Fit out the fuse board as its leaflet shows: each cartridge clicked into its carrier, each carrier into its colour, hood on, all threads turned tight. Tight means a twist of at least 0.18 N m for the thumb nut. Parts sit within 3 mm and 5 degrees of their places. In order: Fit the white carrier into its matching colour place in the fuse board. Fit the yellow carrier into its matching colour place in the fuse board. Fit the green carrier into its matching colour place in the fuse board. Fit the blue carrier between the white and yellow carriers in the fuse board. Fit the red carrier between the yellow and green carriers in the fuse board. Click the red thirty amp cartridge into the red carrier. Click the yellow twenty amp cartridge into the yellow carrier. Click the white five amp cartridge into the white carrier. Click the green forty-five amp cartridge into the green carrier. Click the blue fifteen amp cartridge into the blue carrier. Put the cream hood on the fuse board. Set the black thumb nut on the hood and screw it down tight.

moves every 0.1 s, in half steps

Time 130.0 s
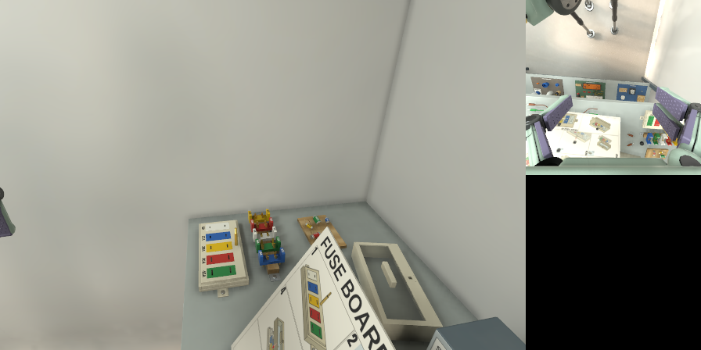C528 R425556300500600500474500596120e445540224

hold
B504500503
B513501509
B525502519
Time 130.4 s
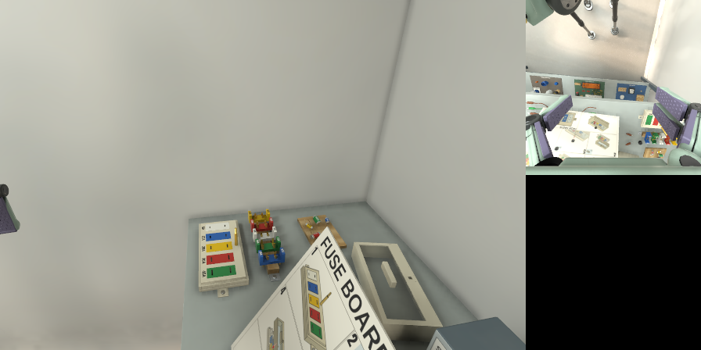C528 R426556303500600500472500596120e447540226

B538503529
B549504536
B558505543
B562506547
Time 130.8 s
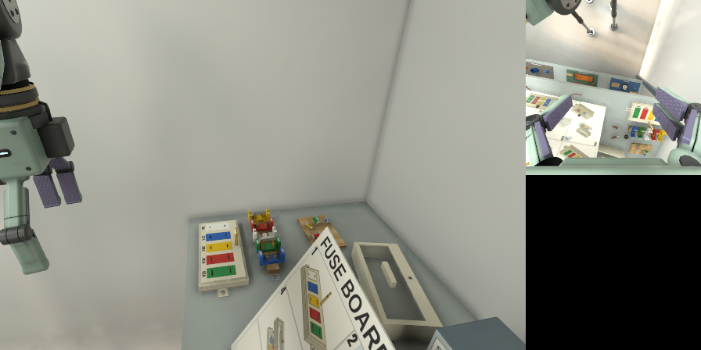C528 R439556322500600500462500592120e465540245

B565506549
B565506549
B562506547
B558506544
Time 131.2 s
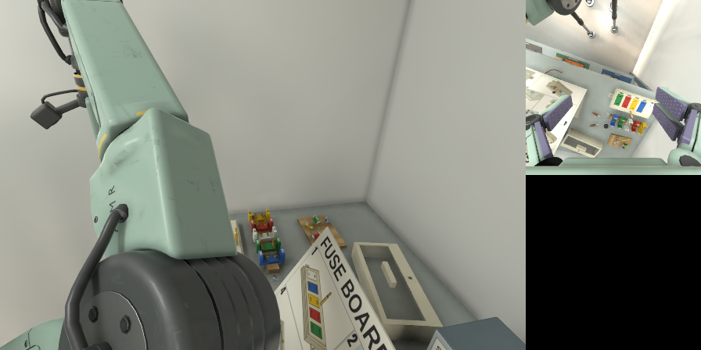C528 R451556347500600500449500586120e488540276

B550504537
B540503530
B528502522
B514501512
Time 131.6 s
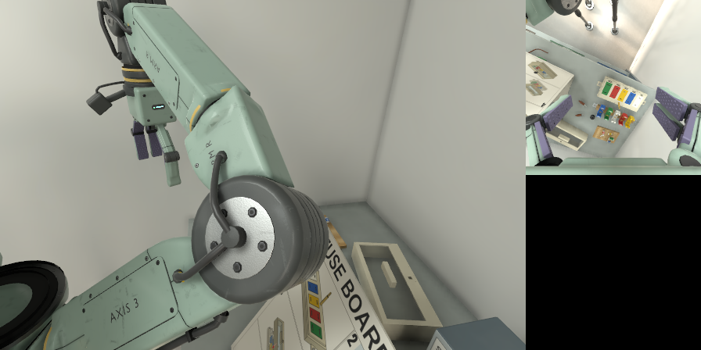C528 R456557363500600500442500582120e500540297

hold
hold
hold
hold
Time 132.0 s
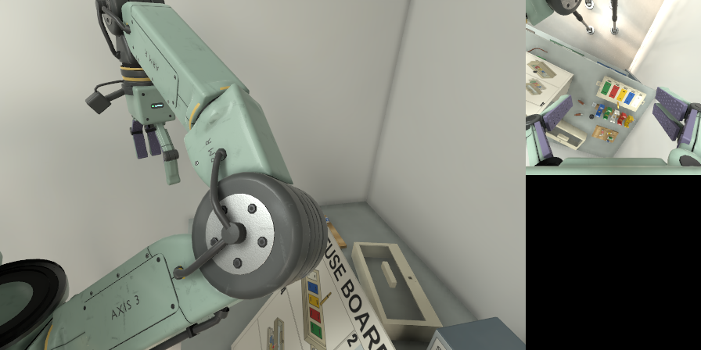C528 R455556363500600500442500581120e501540298

hold
hold
R477482509507490519460
R455460518514480538460
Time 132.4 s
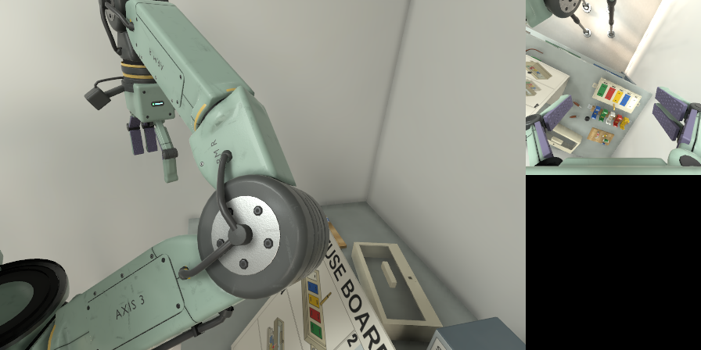C528 R454555364496600502440496580120e502541299

R437434520517472548460
R428418513515470547460
R424404506509466549460e498502558
R426394501505462551460e491498566
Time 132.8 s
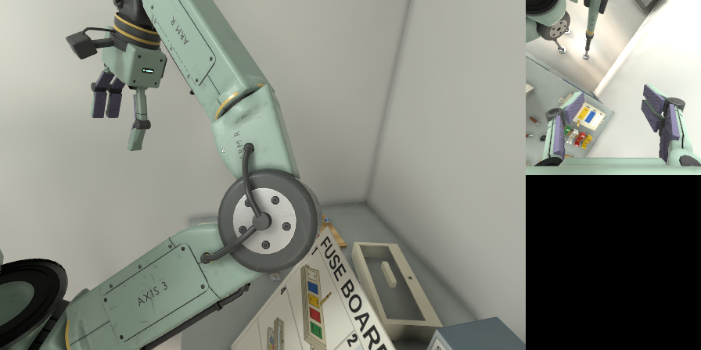C528 R438536366456590505430463561087e504544310

R435392493501456551460e488502577
R446392484496450551460e486508588
R462400476493444554460e485518595
R479412469490436553465e483530599
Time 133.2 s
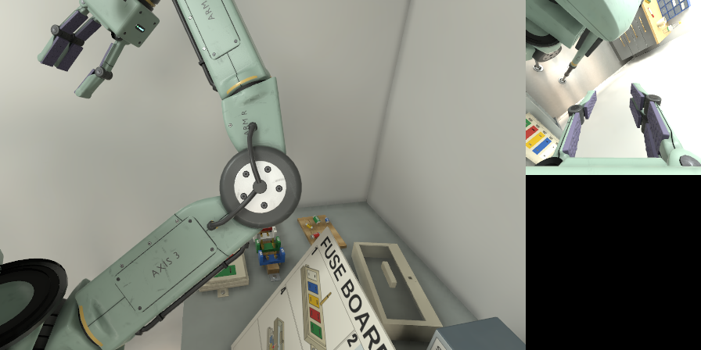C528 R428516363432571485430441540055e500545327

R500426462487430555500e483546604
R520438455483424557500e483560604
R539452453481418558500e479572604
R554462451482412555500e469576603
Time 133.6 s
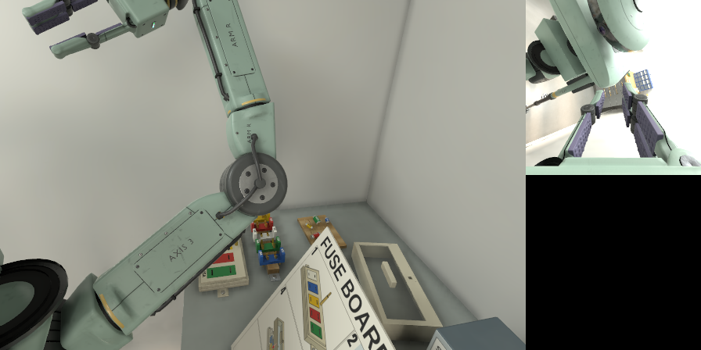C528 R433502353433534434448415510029e496556348

R567472452483410550500e458570600
R576478452487408543500
R585486451491406536500e417566606
R592492456497406530500e384564613
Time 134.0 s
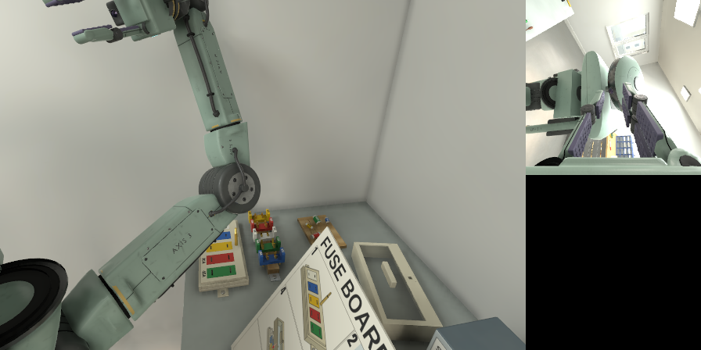C528 R447498344473515405472404493029e485570368

R599498463501408525500e357550608
R603504470508412521500e361524580
R611508475515412517500e367500558
R611512482519418512500e394482534
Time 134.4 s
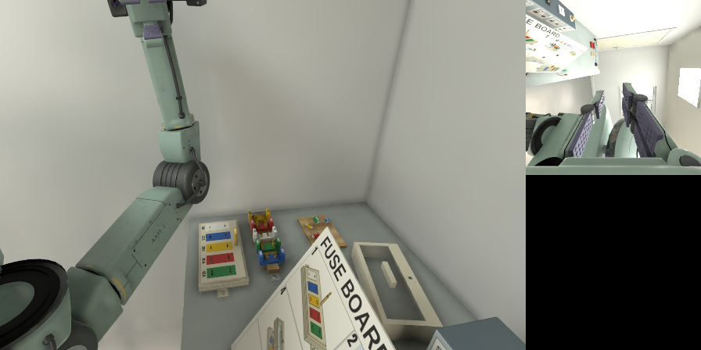C528 R469498337532520407497402478029e457575386

R610516489525426510500e398468520
R610522496530432510500
R606528506535438507500
R602532510539446507500
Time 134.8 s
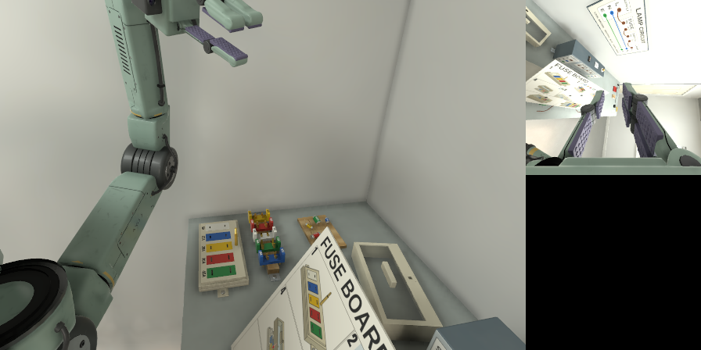C528 R492502337569539439519409462029e441567387

R595538517541454510500e451444485
R592544524544460511500e456444482
R584552531545468512500
R577558535549474515500
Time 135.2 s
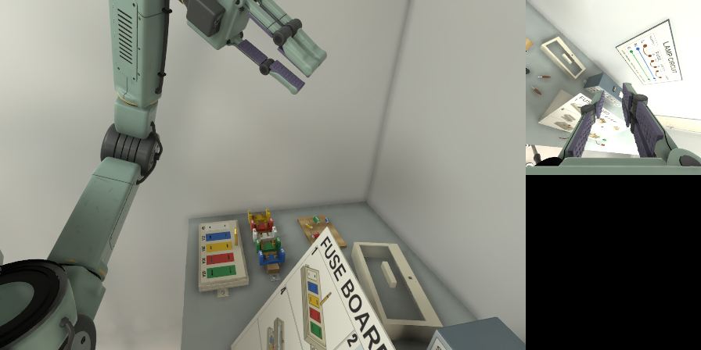C528 R513513343577561479541428443029e434557384

R564564536548480518500
R553568538549484519500
R543572540546490521500
R535578542545496524500
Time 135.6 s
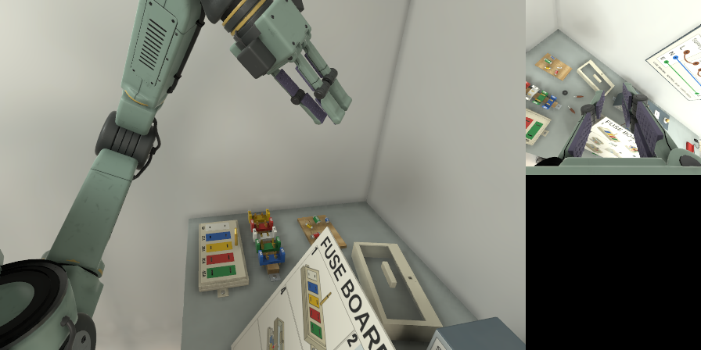C528 R524527351567574508555457428029e435551381

R524582544540502527500e509500499
R513582544537506529500e509506504
R506584545531510532500
R500584547527512533500
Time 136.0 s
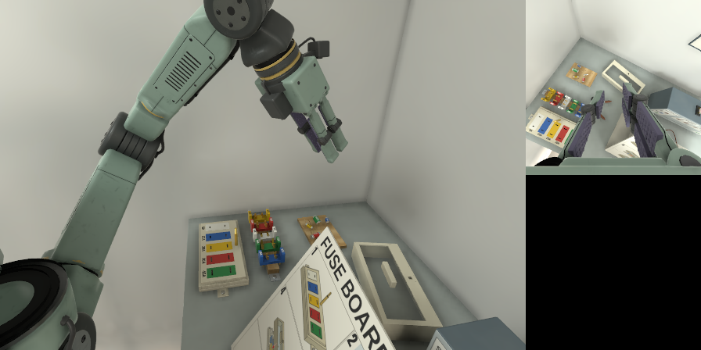C528 R526545361551582525557489419029e436552382

R495582545522514533500
R489578544518516534500e488506503
R484574540514518534500e478496499
R480572540509518534500e482502501
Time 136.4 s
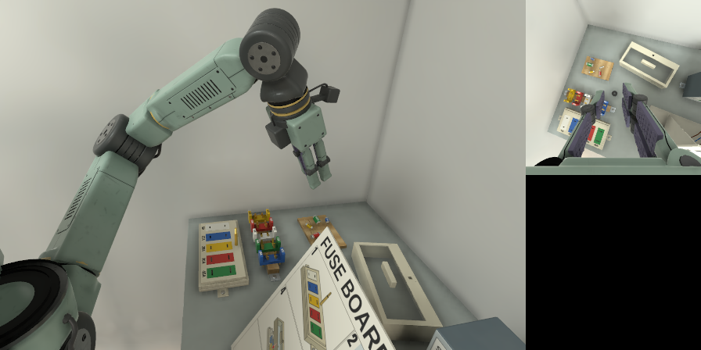C528 R524559369535589530548510413029e433553383

R478566537505518532500
R477564535500518531500
R473560533495516526500e482506504
R471556529490514525500e476502503
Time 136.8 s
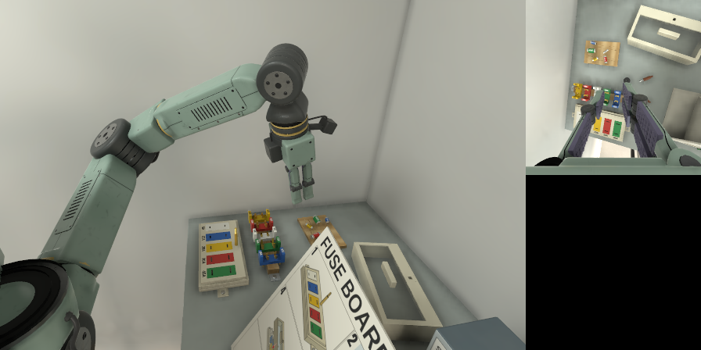C528 R519575377517595526532520407029e431556384

R467550527485514521500e481514507
R470546523481514519500e481516507
R469542521479510515500e476508503
R468534517478508514500e476508503
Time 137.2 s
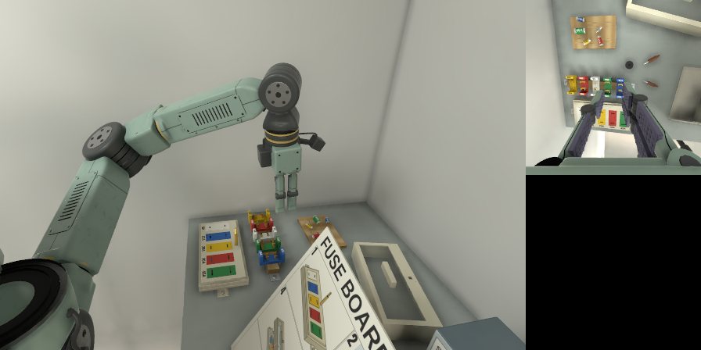C528 R513583382508599513522511403029e426558385

R471526513479506512500e481502500
R476520510481504511500e485490495
R484510505488502507500
hold
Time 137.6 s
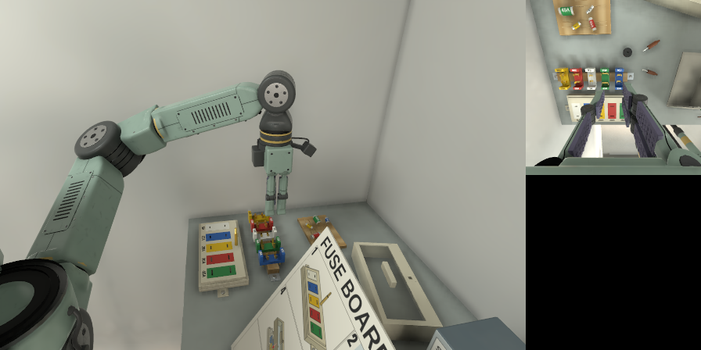C528 R508587384500600500518500402029e423557385

hold
hold
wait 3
R497510511
R494524525
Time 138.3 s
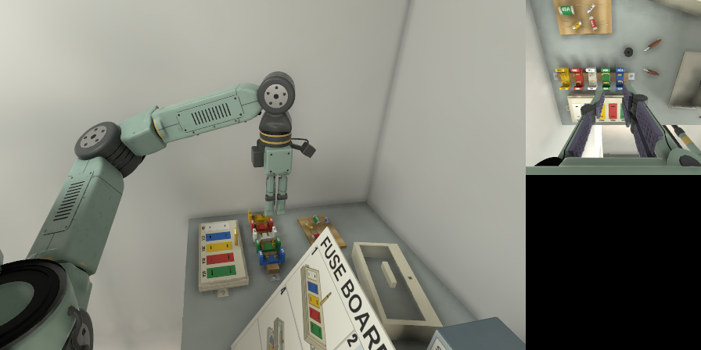C528 R507588384500600500518500402029e422558385

R489546544
R488560557
R486564558
R487564552e480520505
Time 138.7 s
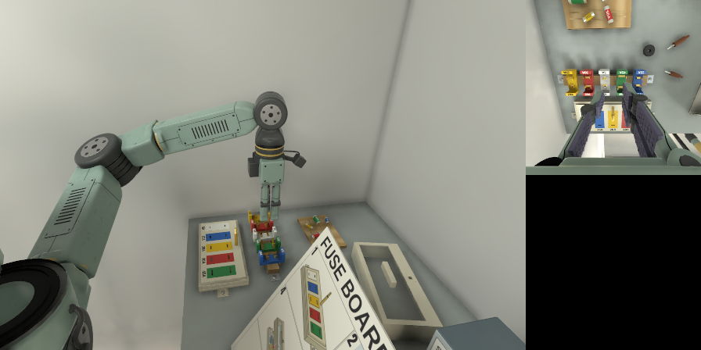C528 R505601396500600500518500402029e419565387

R491560536e480502498
R495554519e486504499
R498546508
R499536503
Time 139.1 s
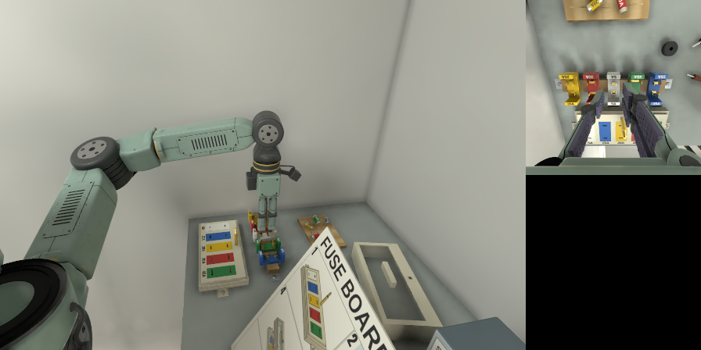C528 R504612400500600500518500402029e416567387

R500520500
hold
hold
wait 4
R500510500
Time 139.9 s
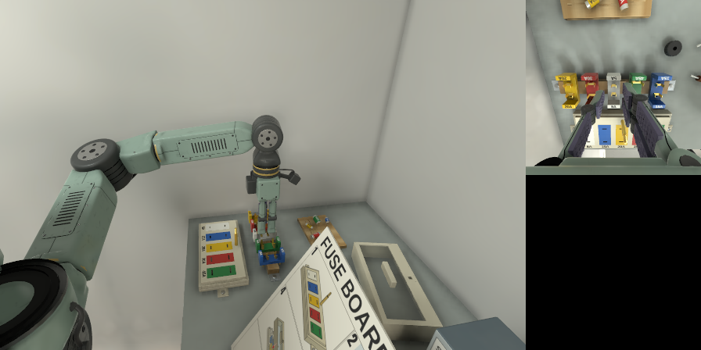C528 R504613400500600500518500402029e415568388

R500520500
R500528500
R502530499
R502528499
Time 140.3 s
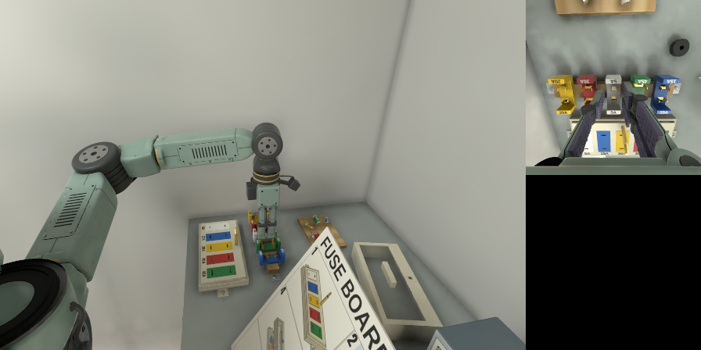C528 R504619400500600500518500402029e415570388

R499524498
R499514498
R500504500
hold
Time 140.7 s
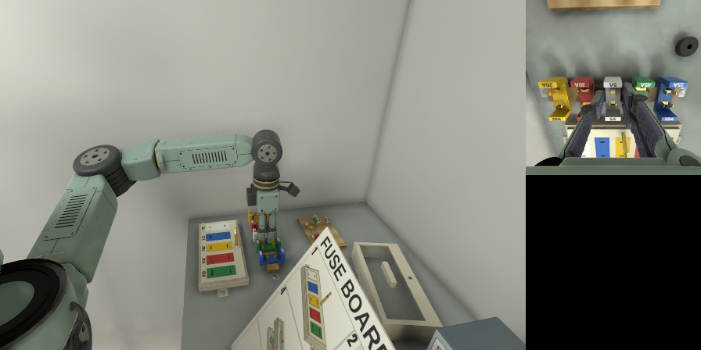C528 R504622400500600500518500402029e415572389

R500500500499500503471
R500500500
R500500500500500500500
hold
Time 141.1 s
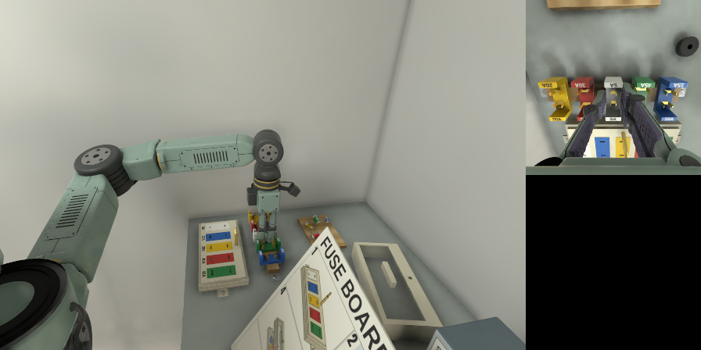C528 R504622400500600500518500402024e415572389

hold
hold
hold
hold
R500486500
